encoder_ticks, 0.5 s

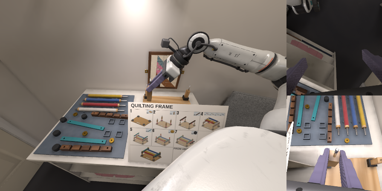R joints 132 87 -116 121 -75 67 -9, 447 -296 274, 43 40 -81, 69 -73 1, 23. L joints 128 85 -116 129 100 -98 43, 320 359 203, 0 0 -100, 0 100 0, 128. Torso joints 394. Base. Head -34 40. Camera 140 -47 553, 63 -43 -64, -56 -83 0
3549,3033,725,3420,1197,2805,1942,23,3503,3016,734,3510,3186,938,2543,128,394,0,0,2048,1657,2504

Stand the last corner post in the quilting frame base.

3503,3066,729,3225,1375,2940,1469,0,3503,3016,733,3510,3186,938,2542,128,394,0,0,2048,1659,2504
